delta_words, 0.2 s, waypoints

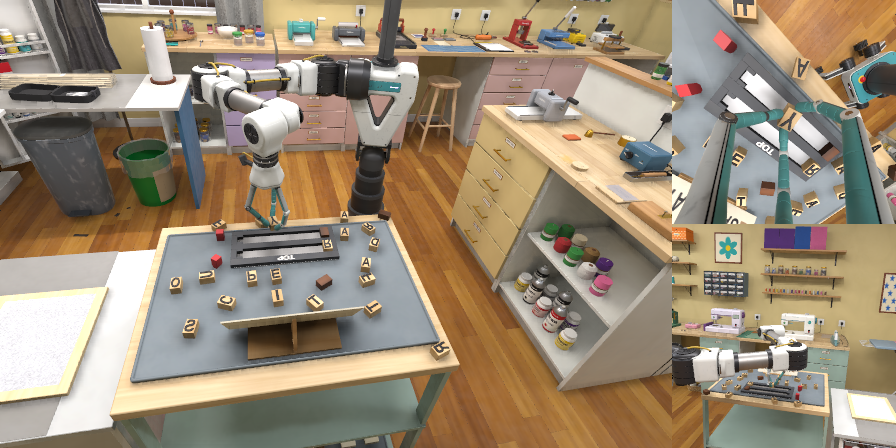R -144 648 790, -2 100 9, 91 -2 41, 26, tips 0 -7 199, 23 13 199, -22 12 200. Base. Camera 721, 4 63 78, 100 -6 0

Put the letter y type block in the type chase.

R right 70 down 1 away 11 tipaway 2 cw 10 close 14t500504499i492496498m508497498 B500500500
